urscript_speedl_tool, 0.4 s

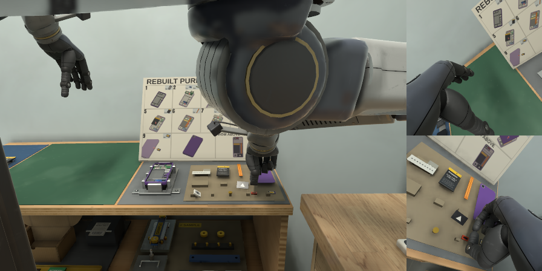R 119 332 617, 0 100 0, 18 0 98, 0, tips 18 38 104, 19 54 105, 6 43 73, -10 40 65, -21 39 59. L -327 91 699, 0 100 0, -5 0 -100, 96, tips 15 12 123, 21 -106 124, 4 -106 125, -13 -107 122, -28 -104 102. Base. Camera 362, -1 31 95, 100 3 0

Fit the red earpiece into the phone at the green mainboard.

speedl(in_tool([-0.012, -0.003, 0.011, 0.00, 0.00, 0.00]), a=5) # right
rq_move(247) # right
set_thumb([0.000, 0.000, 0.000]) # right
set_index([0.000, 0.004, 0.000]) # right
set_middle([0.000, 0.000, 0.000]) # right
set_ring([0.000, 0.000, 0.000]) # right
set_little([0.000, 0.000, 0.000]) # right
speedl(in_tool([0.000, 0.000, 0.000, 0.00, 0.00, 0.00]), a=5) # left
rq_move(0) # left
set_thumb([0.000, 0.000, 0.000]) # left
set_index([0.000, 0.000, 0.000]) # left
set_middle([0.000, 0.000, 0.000]) # left
set_ring([0.000, 0.000, 0.000]) # left
set_little([0.000, 0.000, 0.000]) # left
set_base([0.000, 0.000, 0.000])
